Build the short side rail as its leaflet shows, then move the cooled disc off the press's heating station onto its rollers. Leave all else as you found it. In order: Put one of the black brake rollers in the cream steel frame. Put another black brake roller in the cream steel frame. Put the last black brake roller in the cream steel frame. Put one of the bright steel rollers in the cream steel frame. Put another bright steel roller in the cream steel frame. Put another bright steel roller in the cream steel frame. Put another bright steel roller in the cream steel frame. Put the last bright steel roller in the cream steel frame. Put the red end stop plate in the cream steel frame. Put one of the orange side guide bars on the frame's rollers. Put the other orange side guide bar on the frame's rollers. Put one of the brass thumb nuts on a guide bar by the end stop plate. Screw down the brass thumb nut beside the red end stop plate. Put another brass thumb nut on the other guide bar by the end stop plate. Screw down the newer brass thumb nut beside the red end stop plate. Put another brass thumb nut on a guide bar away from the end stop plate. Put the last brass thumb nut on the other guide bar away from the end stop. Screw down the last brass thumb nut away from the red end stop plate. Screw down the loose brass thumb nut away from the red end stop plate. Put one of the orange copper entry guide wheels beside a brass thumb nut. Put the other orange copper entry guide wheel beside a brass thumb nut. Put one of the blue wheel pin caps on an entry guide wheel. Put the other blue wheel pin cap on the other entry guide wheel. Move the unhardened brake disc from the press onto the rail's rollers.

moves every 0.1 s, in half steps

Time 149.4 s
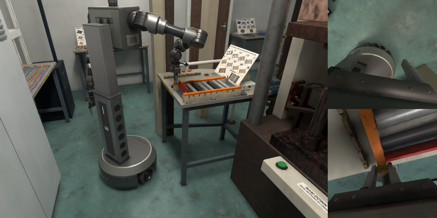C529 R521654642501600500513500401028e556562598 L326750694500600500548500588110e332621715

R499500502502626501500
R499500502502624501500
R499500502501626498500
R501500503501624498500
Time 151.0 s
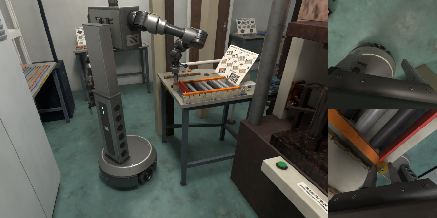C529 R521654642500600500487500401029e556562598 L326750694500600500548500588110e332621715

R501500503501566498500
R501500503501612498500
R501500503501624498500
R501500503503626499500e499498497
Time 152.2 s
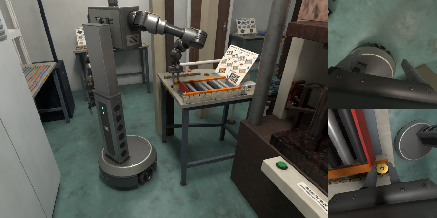C529 R521654642500600500407500463033e555563597 L326750694500600500548500588110e332621715

R503500499500390500500
R501500498500378500500e502496501
R498500499500376500500
R498498499500378500500
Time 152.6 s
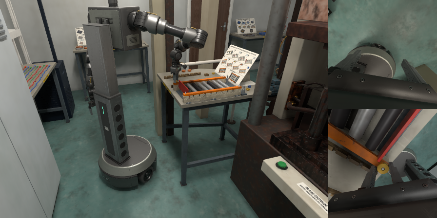C529 R521654642500600500468500405034e556562597 L326750694500600500548500588110e331621715

R498500499500428500465
R500500500500516500500
R502500501500586500500
R501500503500610500500e501498503
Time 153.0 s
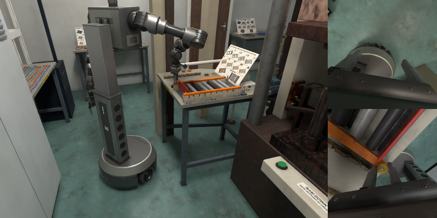C529 R521654641500600500453500412030e556563597 L326750694500600500548500588110e331621715

R501500503501616498500
R501500503501616498500
R501500503501594498500
R502500501500548500500
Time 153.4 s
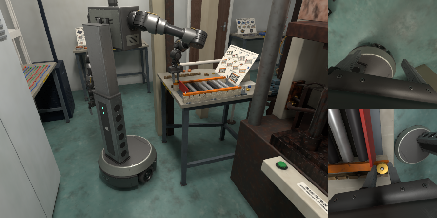C529 R521654642501600500407500462029e555563597 L326750693500600500548500588110e332621715

hold
R502500501
hold
R502500501500502500510
R502500501500502500507
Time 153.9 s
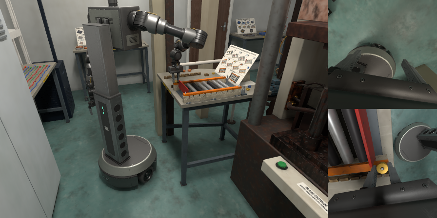C529 R521654642500600500406500465029e555563597 L326750694500600500548500588110e332621715

hold
hold
R500494500e504492501
R498464499e510468510
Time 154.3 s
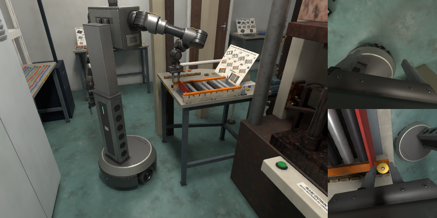C529 R521653642501600500406500465036e556562597 L326750694500600500548500588110e332621715

R500430500e519438515
R499408502e522414520
R498406499e517408521
R499436497e509438511
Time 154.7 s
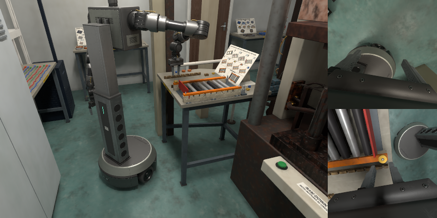C529 R521637642501600500406501465036e559547601 L326750694500600500548500588110e332621715

R499476497e504474505
hold
hold
R502500501
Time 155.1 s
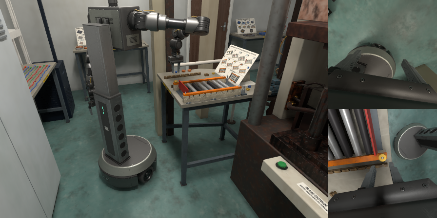C529 R521634642501600500406500465036e560544601 L326750694500600500548500588110e332621715

B502500496
B510500484
B520499467
R504502501 B528499451
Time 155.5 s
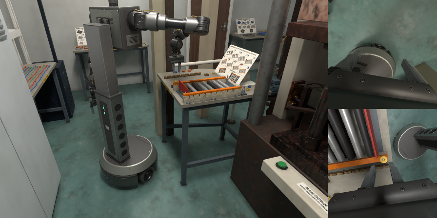C529 R523633638501600500405501470036e561544597 L331750701501600500553500585110e339621722

L507498504 B534498443
B538498436
B538498436
B535498441
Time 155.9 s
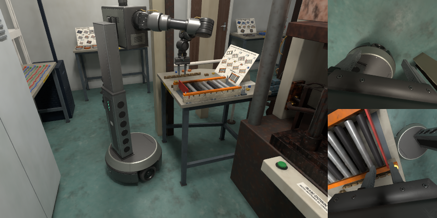C529 R533634628500600499401500489036e561544579 L357750725500600500568500574110e367621744

B529499451
B521499465
B511500482
R496498501 L494500498 B506500501
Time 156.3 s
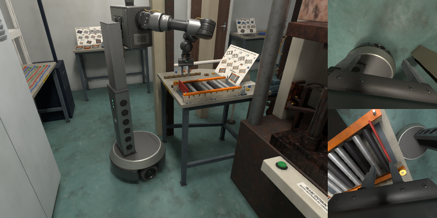C529 R539634620500600500400500500036e560544569 L374750737500600500576501566110e386621755

B509500521
B517500539
R506502508 L503502503 B524501552
B528501559
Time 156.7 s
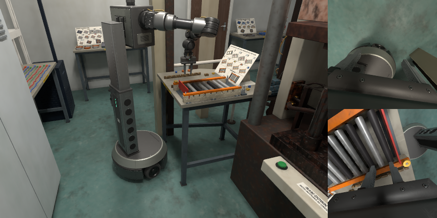C529 R546633636501600500401501489036e574544588 L370750734500600500568500573110e381621754

L502500501 B528501558
B524501550
B516500535
B507500515
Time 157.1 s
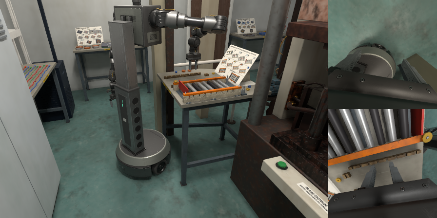C529 R557634661500600499403500475036e591544617 L368750731500600499557501582110e376621752

R496498491 L501500498
hold
hold
hold
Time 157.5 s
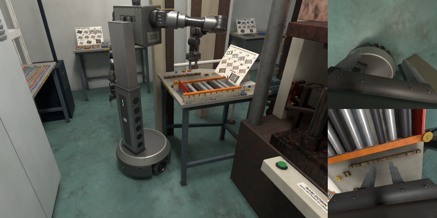C529 R557634660501600500403500474036e592544617 L368750731500600500556500583110e376621752

hold
hold
hold
hold
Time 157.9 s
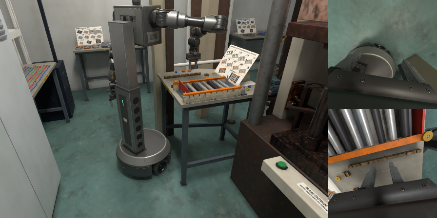C529 R557634661501600500403500474036e592544617 L368750731500600500556500583110e376621752

hold
hold
R541510493505516498508e489494450
R583520482512530495500e476488407
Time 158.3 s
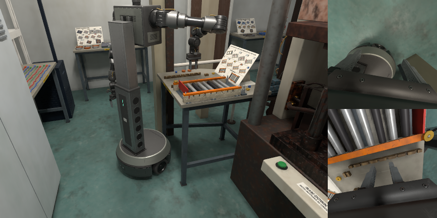C529 R559634661501600501402501478036e591543614 L368750731500600500556500583110e376621752

R609524473513538493500e470492397
R611524470513538493500e469498412
R609522473514538492500e469502428
R608522478514538492500e474500440
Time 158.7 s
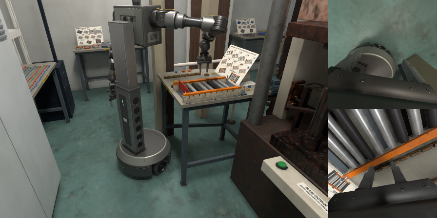C529 R582639655506599509400506505044e585542596 L368750731500600500556500583110e376621752

R608522478514538492500e479500456
R609524476516538493500e483500468
R611524473516538493500
R609524473514536492500
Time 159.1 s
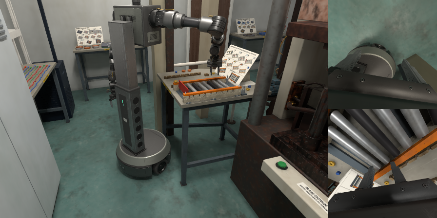C529 R604644651514598516406508532044e582543589 L368750731500600500556500583110e376621752

R608522475514538492500
R607522477513538493500
R609522476513538493500
R608522475514538492500
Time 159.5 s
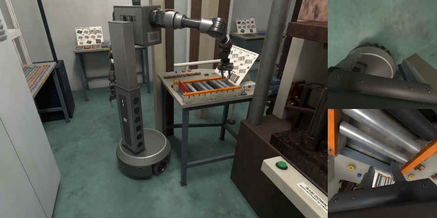C529 R626649646523595520418508557044e583545591 L368750731500600500556500583110e376621752

R609522473514538492500
R609522473514538492500
R608522475514538492500e516528545
R609522473514538492500
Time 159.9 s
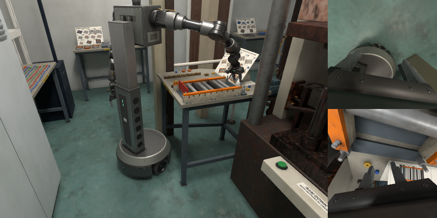C529 R649654640533592521437505577044e585551598 L368750731500600500556500583110e376621752

R610522474514538492500
R601522474513536493500
R565514486509524496500
R525506496
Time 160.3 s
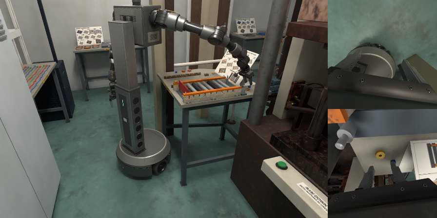C529 R668658636541589521456500590044e587561611 L368750731500600500556500583110e376621752

hold
R498498499
hold
R500510500
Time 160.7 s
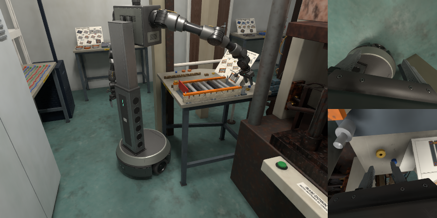C529 R668658636542588521457500590044e587561612 L368750731500600500556500583110e376621752

R497530501498500499500
R496546500
R496552500
R498544499
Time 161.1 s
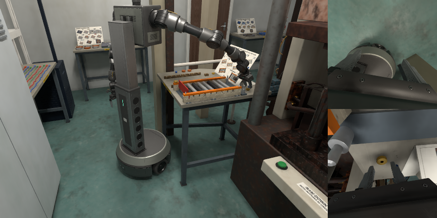C529 R668666636542588520457500590044e586568616 L368750731500600500556500583110e376621752

R500530500
R500516500
hold
hold
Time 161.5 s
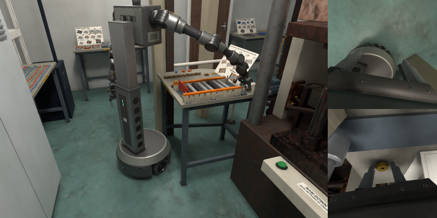C529 R668670636542588520457500590044e585573621 L368750731500600500556500583110e376621752

R498500499500500500477
hold
hold
hold
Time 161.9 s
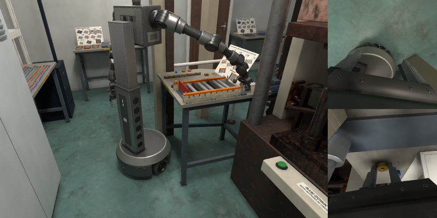C529 R668670636542588520457500590029e584573620 L368750731500600500556500583110e376621752

R500500500
hold
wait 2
R500462500
R500424500
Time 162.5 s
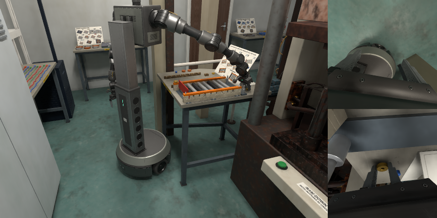C529 R668668636542588520457501590029e585571618 L368750731500600500556500583110e376621752

R501398498e515404428
R492402498e507414438
R471410491500492500500
R447426484500484500500
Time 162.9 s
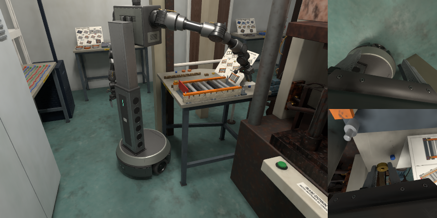C529 R666649635542588520455501589029e587553603 L368750731500600500556500583110e376621752

R419454473500476500500
R399480464502470501500
R390496459502468501500
R385500459502466501500
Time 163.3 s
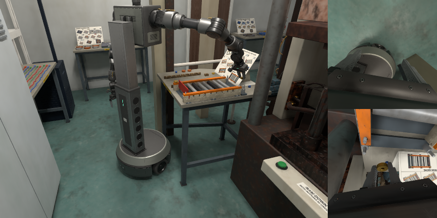C529 R647643628538588528439501580029e578544582 L368750731500600500556500583110e376621752

R384500461502466501500
R386500462502466501500
R386500462500466500500
R387500460500468500500
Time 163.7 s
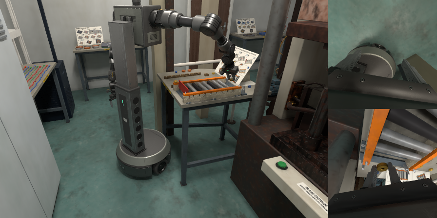C529 R623643620530588536422501563029e566537567 L368750731500600500556500583110e376621752

R385500459501468503500e447470448
R384500458501466503500e444472453
R386498462502466501500
R385500459500468500500
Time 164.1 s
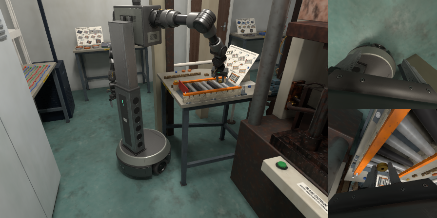C529 R600643611521588542410501543029e555531558 L368750731500600500556500583110e376621752

R385500459500468500500
R387500460500468500500
R387500460502468501500e461472480
R388500459502468501500e461476480 Le500500500
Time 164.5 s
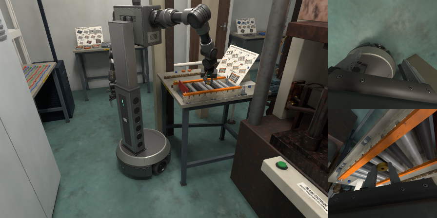C529 R576643602511588545402501522029e547525553 L368750731500600500556500583110e376621752

R388500459499468502500e467478486
R388500459499468502500e472478489
R386500458500468500500
R390502460500468500500
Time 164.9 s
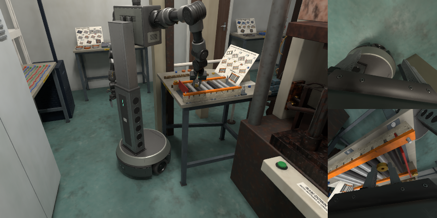C529 R553643593500588547400501499029e540520550 L368750731500600500556500583110e376621752

R399514460499470502500
R417524468499476502500
R451520482500486500500
R483510493
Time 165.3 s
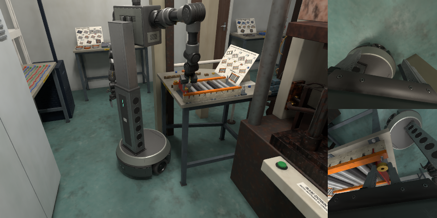C529 R536647587492589546402501482029e540521550 L368750731500600500556500583110e376621752

hold
hold
hold
hold
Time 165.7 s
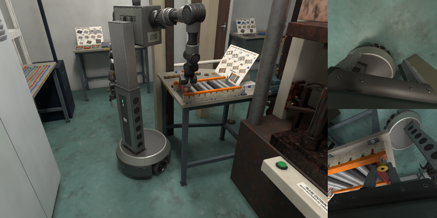C529 R536647586492589546402501482029e540521550 L368750731500600500556500583110e376621752

R500500500501500503500
R500502500
R502506501
R503508499e517508507
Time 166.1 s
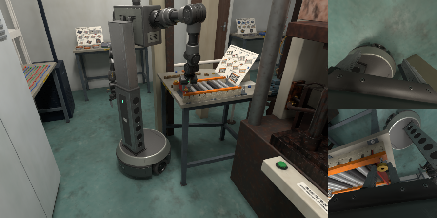C529 R536648586491588546402500482029e541522550 L368750731500600500556500583110e376621752

R501510498e545512522
R498510499e555512528
R499510502e542518523
R500510500e526516515
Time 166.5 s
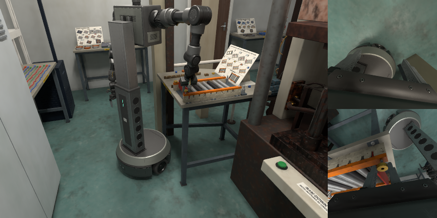C529 R537650586491588546402499482029e550525555 L368750731500600500556500583110e376621752

R499510502e521514512
R499506502e517510510
Re510504506
hold
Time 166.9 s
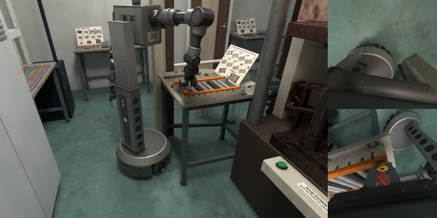C529 R536651586491588546402500482029e553527557 L368750731500600500556500583110e376621751

hold
hold
R501500503500500500510
R501500503500500500507
hold
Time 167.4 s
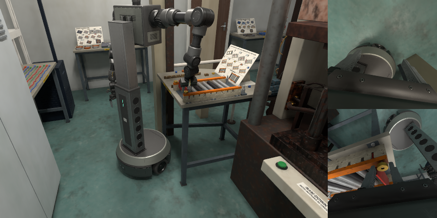C529 R536651586491588546402500482039e553527557 L368750731500600500556500583110e376621751

hold
R498482499e494482499
R498450499e485450498
R498440499490498497500
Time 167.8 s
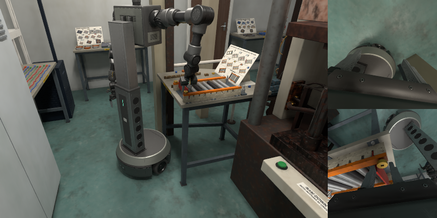C529 R536647586491588546402499482036e552522556 L368750731500600500556500583110e376621752

R499454502472496493500
R500478504456492492500
R500494500447490489500
R501512498450490491500
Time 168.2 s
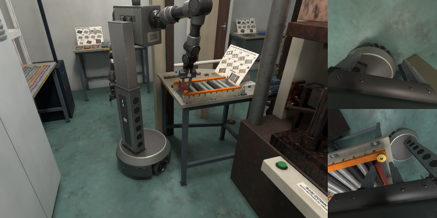C529 R536641587496598519403500477036e550512558 L368750731500600500556500583110e376621752

R503530499461492492500
R503532499475494495500
R500518500489498496500
R498506499497500498500
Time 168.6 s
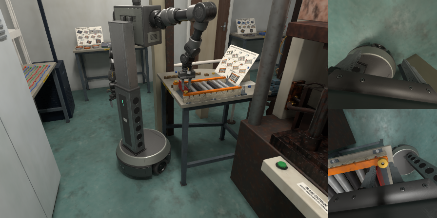C529 R537646586499600500404499473036e556520560 L368750731500600500556500583110e376621752

hold
hold
R502512501
R502524501
